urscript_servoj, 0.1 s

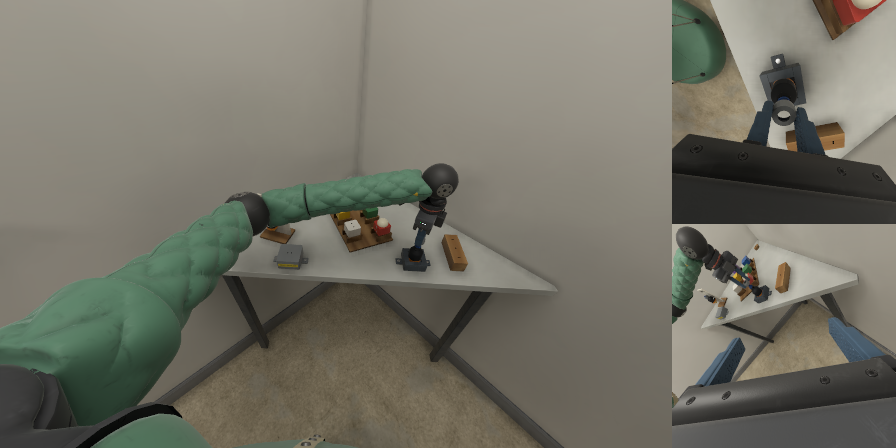R joints -24 32 58 134 -82 87 -6, 419 -552 1107, 65 56 -51, 36 -82 -44, 110. L joints 67 14 -76 96 -112 100 148, 712 -140 972, 0 0 -100, 94 -34 0, 29. Torso joints 763. Base. Camera 141 11 1528, 72 15 -68, 20 -98 0
servoj([-0.4256, 0.5542, 1.0073, 2.3336, -1.4395, 1.5236, -0.1068]) # right
rq_move(0) # right
servoj([1.1696, 0.2470, -1.3248, 1.6817, -1.9524, 1.7372, 2.5777]) # left
rq_move(188) # left
set_torso([0.763])
set_base([0.000, 0.000, 0.0000])

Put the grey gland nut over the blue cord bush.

servoj([1.1654, 0.2491, -1.3281, 1.6818, -1.9571, 1.7322, 2.5765]) # left
rq_move(206) # left
set_base([0.000, 0.000, -0.0002])
